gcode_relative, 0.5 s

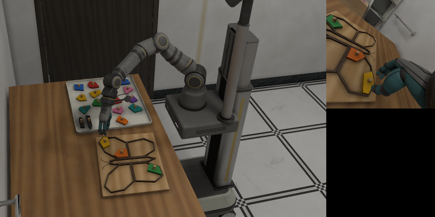R 549 213 878, 0 2 -100, 57 82 1, 26, tips 12 20 105, 20 59 106, 5 59 106. Base. Camera 794 1642 2053, -27 -76 -59, -96 29 6

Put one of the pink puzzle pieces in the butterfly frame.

G91 G1 X-34.1 Y-73.4 Z-0.8 A-0.5 B0.3 C-31.9 S26.7
